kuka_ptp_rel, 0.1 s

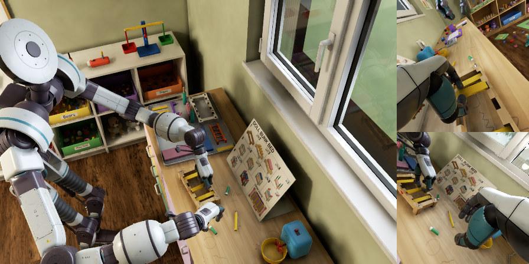R joints 62 52 -39 89 87 -57 -35, 779 -301 209, 11 14 -98, 61 77 18, 40, tips 22 27 153, 34 88 154, 9 88 154. L joints 53 23 -40 88 58 -60 -24, 731 -5 62, 1 -14 -99, -53 84 -12, 6, tips 23 -39 133, 26 -75 137, 9 -56 79. Torso joints 497. Base. Camera 843 -1106 1564, -8 70 -71, 100 6 -5

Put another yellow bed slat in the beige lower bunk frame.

R: GRIP(40.0)
L: PTP_REL {A1 0.01, A2 -0.18, A3 0.00, A4 -0.51, A5 0.19, A6 -0.17, A7 0.35}
L: GRIP(0.0)
